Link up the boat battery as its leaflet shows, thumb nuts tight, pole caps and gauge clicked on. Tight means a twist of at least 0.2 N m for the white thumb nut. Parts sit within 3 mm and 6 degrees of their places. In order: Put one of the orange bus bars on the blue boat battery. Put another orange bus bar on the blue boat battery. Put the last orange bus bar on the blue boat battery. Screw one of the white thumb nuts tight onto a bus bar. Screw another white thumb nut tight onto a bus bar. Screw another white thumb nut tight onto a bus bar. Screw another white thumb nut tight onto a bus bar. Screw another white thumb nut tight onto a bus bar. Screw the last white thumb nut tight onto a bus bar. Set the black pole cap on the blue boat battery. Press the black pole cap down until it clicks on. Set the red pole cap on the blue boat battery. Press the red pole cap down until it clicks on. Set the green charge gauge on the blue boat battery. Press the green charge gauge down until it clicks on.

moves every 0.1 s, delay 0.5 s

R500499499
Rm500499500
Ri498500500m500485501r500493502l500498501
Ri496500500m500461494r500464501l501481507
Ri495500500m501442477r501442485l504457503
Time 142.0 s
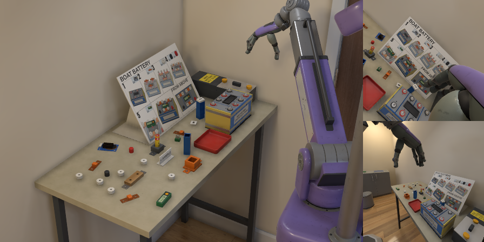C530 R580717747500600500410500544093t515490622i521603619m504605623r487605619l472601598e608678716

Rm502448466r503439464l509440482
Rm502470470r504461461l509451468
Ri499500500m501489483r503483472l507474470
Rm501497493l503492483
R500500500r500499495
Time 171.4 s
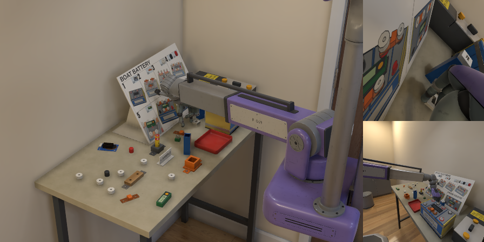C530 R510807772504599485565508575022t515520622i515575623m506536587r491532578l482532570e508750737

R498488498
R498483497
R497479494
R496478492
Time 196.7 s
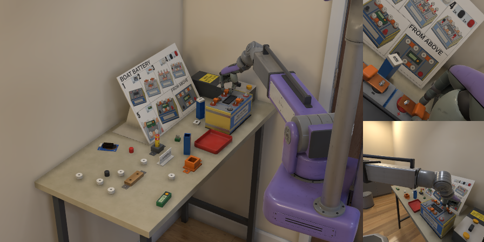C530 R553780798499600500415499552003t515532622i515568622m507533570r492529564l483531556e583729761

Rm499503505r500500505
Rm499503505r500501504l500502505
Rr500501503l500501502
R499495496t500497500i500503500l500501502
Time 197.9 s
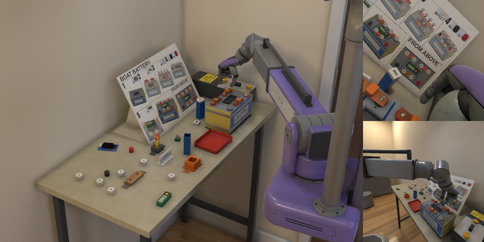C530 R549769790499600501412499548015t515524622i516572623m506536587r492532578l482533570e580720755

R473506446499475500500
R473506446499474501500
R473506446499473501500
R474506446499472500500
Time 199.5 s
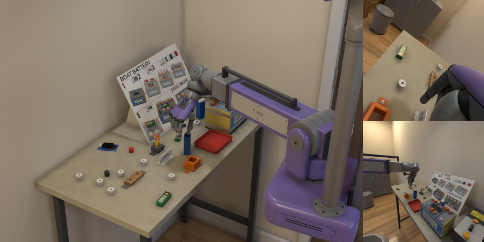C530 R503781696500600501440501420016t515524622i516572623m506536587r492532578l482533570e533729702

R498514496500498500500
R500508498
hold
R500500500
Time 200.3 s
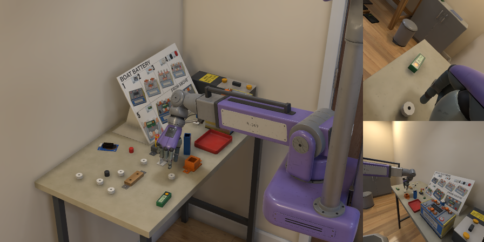C530 R496796681500600500456500410016t515524622i516572623m506536587r492532578l482533570e523742692

R502500501
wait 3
R499502495500491500500
R498506489500483500500
R498512488500483500500
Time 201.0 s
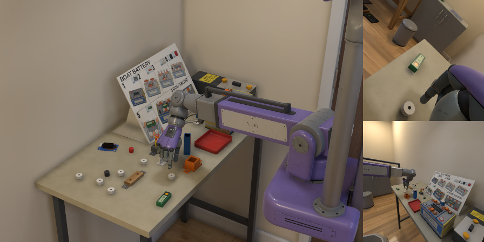C530 R496796682500600500456500410016t515524622i516572623m506536587r492532578l482533570e523742692

R499516490499486500500
R500517495499491500500
R500515499500497500500
R500510500
R501505500t500502500i500502500
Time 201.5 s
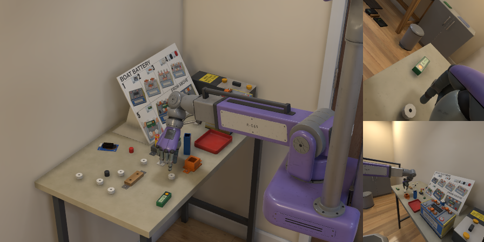C530 R495798679500600500471500404016t515524622i516572623m506536587r492532578l482533570e518745690

R501503500t500505500i500498500
Rt500505500
Rt500505500i500498500
Rt500504500i499499500
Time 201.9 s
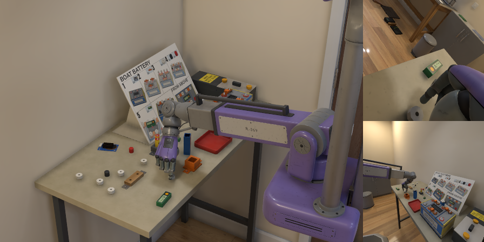C530 R495805677500600500481500402016t515524622i516572623m506536587r492532578l482533570e515750690

Rt500504500
Rt500504500
Rt500504500i500499500
Rt500504500i500498500
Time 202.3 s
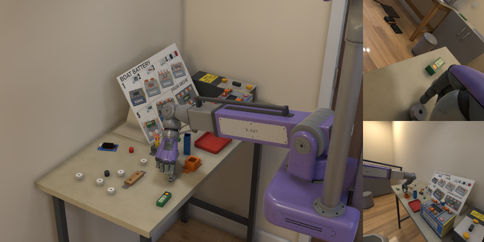C530 R495807677500600500481500402011t515528622i516570623m506536587r492532578l482533570e515751690

Rt500499500i500501500
Rt500504499i501497500m500500499
Rt501509497i502491499m500498496r500499496l501499497
R501498500t501513495i502488498l502499496
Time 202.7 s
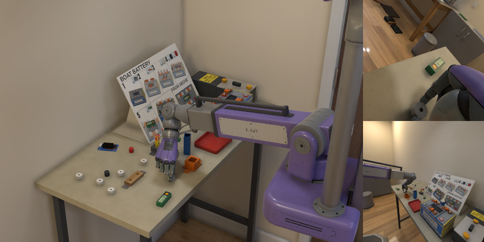C530 R495807677500600500481500402006t515532622i515570623m506536587r492532578l482533570e515751690

R501493500m500498496r500499496
R501488500t501512496i501488498m501498496r500499496l502500496
R501483500i501487498m501498496r500499496l501499496
R500481500m500499496r500499496
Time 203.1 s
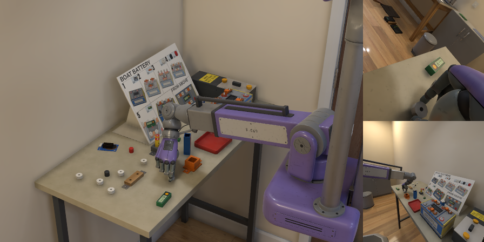C530 R495807677500600500481500402004t515534622i516570623m506536586r492531577l482532570e515751690

R500488500m500499496r500499496l501499496
R501496500m500499496r500499496l501500496
Rm500499496r500499496
Rm500499496r500499496l500500497
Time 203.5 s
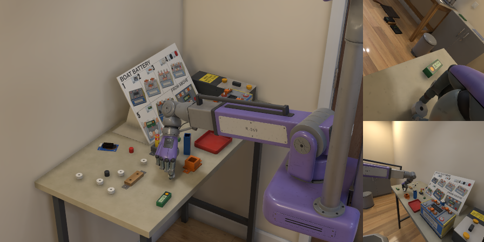C530 R495802677500600500481500402001t515535621i516569623m507533581r492530572l483531564e516747690

R501498501m500500496r500500496
R503490504
R506480509
R514475519500502500500m500500497r499500497
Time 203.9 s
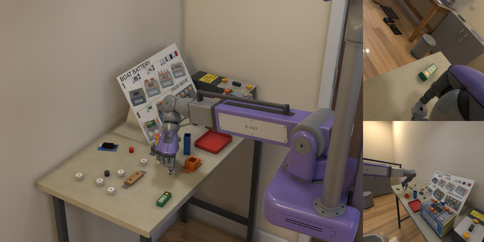C530 R495799677500600500481500402000t515535622i516569623m507532576r492529568l484531559e516745689

R522475530500505500500
R527478538500506500500
R530480543500507500500
R531484545500509500500
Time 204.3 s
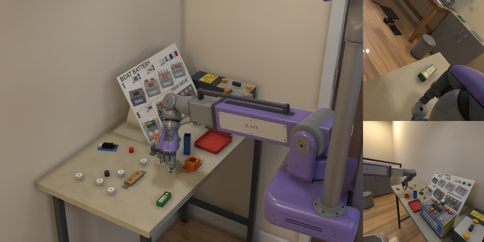C530 R496795679500600500481500402000t515535622i516569623m507532572r492529565l483530557e517741691

R532486546500510499500
R533488547500510499500
R533488547501511499500
R533488547501512499500
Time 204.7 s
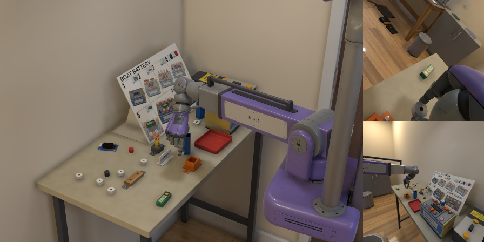C530 R507785694499600500473499404000t515535622i516569623m507532570r492528564l483530557e528733704

R533488547500512500500
R532488547500512500500
R532488546501512499500
R532489546501512499500t502512496
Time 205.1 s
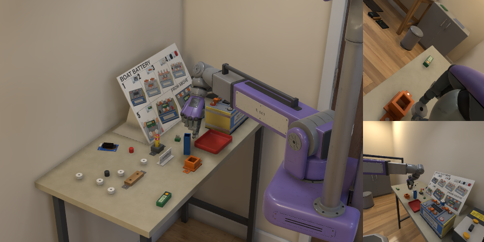C530 R521779714500600499458499409000t515535622i516569623m507532570r492528564l483530556e542729720

R532489546501511499500
R533489547501511499500
R532490547500510500500
R532494547500509500500
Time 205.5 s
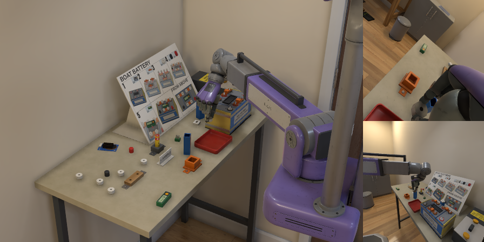C530 R535774735499600499442499419000t515535622i516569623m507532570r492528564l483530556e558724736

R532499546501509499500
R526510537501510499500
R519519527501514499500
R510514514501520500500
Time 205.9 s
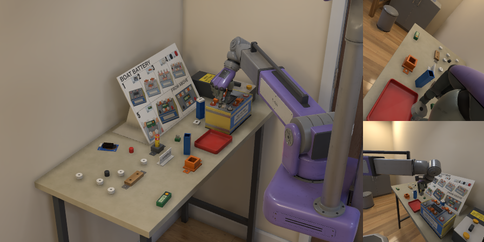C530 R549770755499600499430499429000t516535622i516569623m507532570r492528564l483530556e572720753

R503504504501525500500
R500500499501524500500
R499499498500519500500
R499499498500512500500
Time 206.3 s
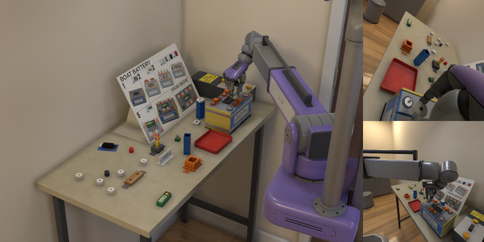C530 R560773771500600499419500442000t516535622i516569623m507532570r492528564l483530556e584724766

R500500499501507500500
R500500499501504500500
hold
hold
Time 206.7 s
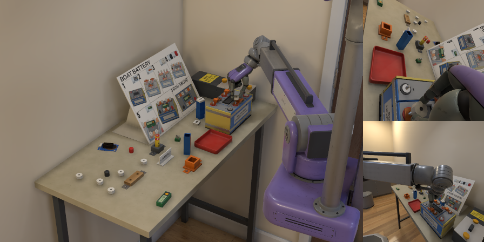C530 R561775773500600499404500472000t516535622i516569623m507532570r492528564l483530556e590725759

hold
hold
hold
R499499498
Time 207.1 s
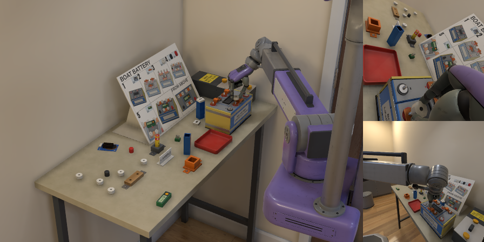C530 R561775773500600500402500479000t516535622i516569623m507532570r492528564l483530556e591725757

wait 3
R500501500
R501503500
R501505499
R500505499
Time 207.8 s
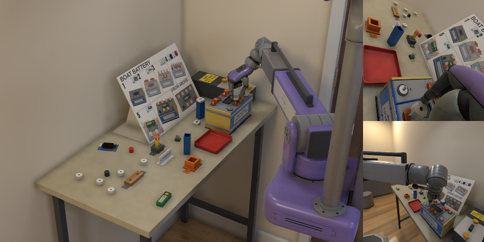C530 R561775772500600500402500479000t516535622i516569623m507532570r492528564l483530556e590725757

R500505499
R500504499
hold
Rt502511496
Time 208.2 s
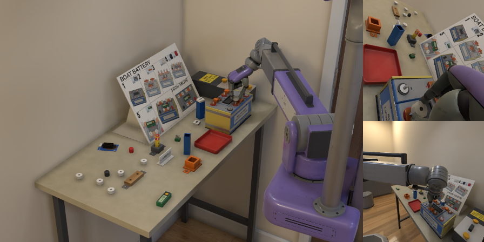C530 R561776772500600500402500479000t516535622i516569623m507532570r492528564l483530556e590726757

hold
hold
R500500499500522500500
R500500498500543500500
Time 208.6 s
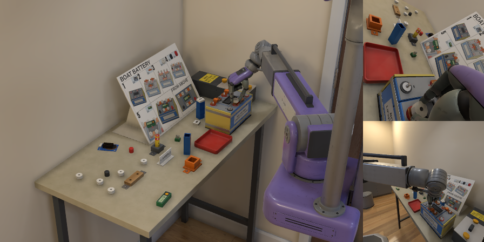C530 R561778772500600500402500479000t516535622i515569623m507532570r492528564l483530556e590727757

R500499497500551500500
R500499497500553500500
R499499498501552500500
R499499498502552500500
R498500498501552500500
R498500498500549499500
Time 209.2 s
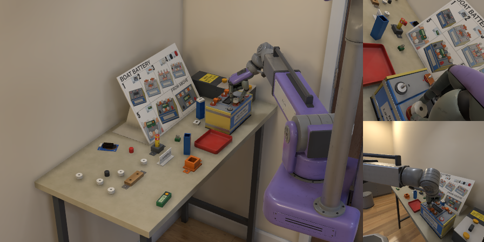C530 R561778772500600499402500519000t516535622i516569623m507532570r492528564l483530556e592727743

R499499499501530499500
R499499499501512499500
hold
hold
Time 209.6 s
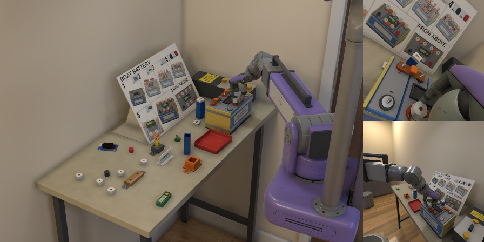C530 R561778771500600499445500583000t516535622i516569623m507532570r492528564l483530556e583727724

Rt501508497i501491498r500500499
Rt500503499i500497499
Rt500499500i500501500r499500500l499500500
Rr499500500l499500500
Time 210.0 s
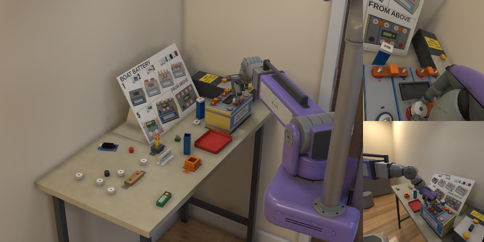C530 R561778771500600500479500598000t516535622i516569623m507532570r492528564l483530556e577727721

Rt500499500i500501500r500500499l501500500
Rt500499500r501500500l501500500
Rt500497500i500503500
Rt500497500
Rt500496500m500500503r500500502l500500502
Rt500494500i499500500m500502509r499501506l500500505
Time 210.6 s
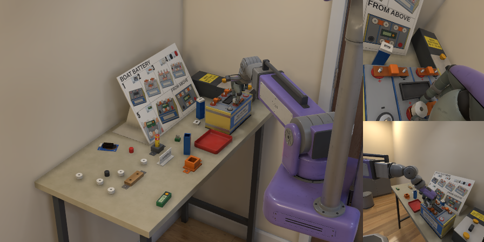C530 R560778771500600500479500598006t515532622i516572623m507532570r492528564l482530556e577727720

R500498500i500499500m500503510l500501510
R500492500t500496500i500498500m500502510r499503507l500501507
R500486500i500497500m500501504r500502507
R500488499m499501503r500501506l500500505
R501496499m499501503l500500505
Rm499501504l500501505
Rm500501503
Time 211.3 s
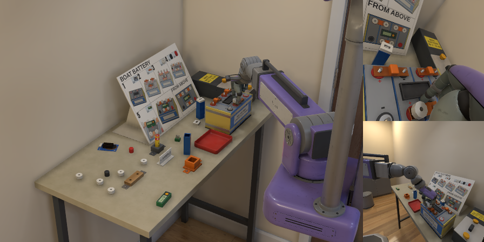C530 R560777771500600500479501598013t515526622i515573623m507534578r492529571l482531563e577726721

Rm500501503
R499501502l500501501
R498503503
R499505502
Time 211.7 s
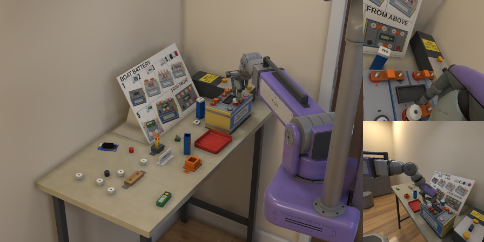C530 R561774771500600500479500598013t515525622i515571623m506535583r492531577l482531569e577724720

R500506501
hold
hold
hold
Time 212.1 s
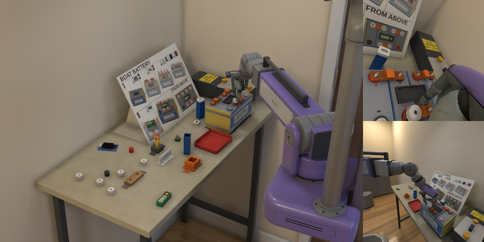C530 R560775772500600500479500598014t515525622i515570623m506536587r491531578l482532570e576724721

R500499499501476501500t500503500i500497500
R500499500501453501500t500501500i500499500
R501499501501444501500
R500499500500442501500
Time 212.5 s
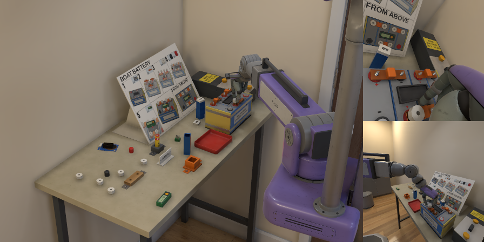C530 R560776772500600500479501598014t515525622i515570623m506536587r491531578l482532570e576726722

R500499500500441501500
R501499500500440501500
R500499500499440500500
R500499500499441500500t500501500i500496500
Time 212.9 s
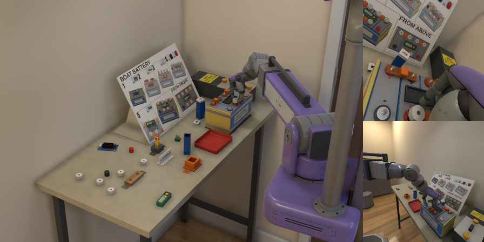C530 R560776772500600500431500572012t515526622i515569623m506536587r491531578l482532570e586726730

R500500500499441500500t500505500i501493499
R500502500499443500500
R499501500499460499500t500505500i500499500
R500500500499481499500t500501500i500501500
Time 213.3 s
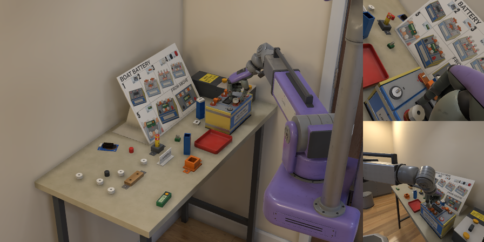C530 R560776772500600501400500492012t515526622i515570623m506536587r491531578l482532570e590726752

R500500499499491500500t499506498i500495499m500500498r500500498l501500499
R500500499499498500500t500510496i502489498m500498496r500499496l501499496
R500499499499520500500i502488498m500498496l502499496
R500499499500544500500t500505498i501494499m500498496r500499496l502499496
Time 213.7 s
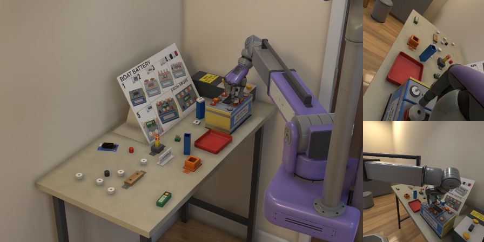C530 R560777772500600501434500425007t516529622i516566623m506536587r491531578l482532570e580726770

R500499499500556500500t500506499i500494499m501498496r500499496l502500496
R500499499500559501500t501508498i500493499m501499496r500499496l501499496
R501499500501560501500t502510497i501492498m500499496r500499496l501499496
R501499500501558500500t503512496i501491498m500499496r500499496l500499496
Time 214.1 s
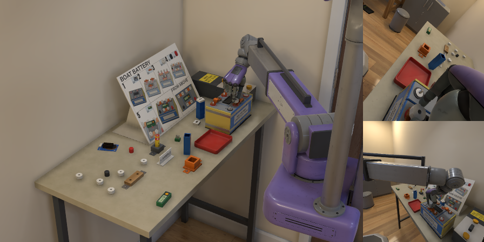C530 R560777772500600500430500428005t515531621i516565623m506535584r492530575l482531567e581727770

R500499500501559500500t503513496i501489498m500499496r500499496
R499499499502559500500m500499496r500499496l500500498
R500498499502557500500m500499496r500499496l501501498
R500498500502556500500m500500496r500500496
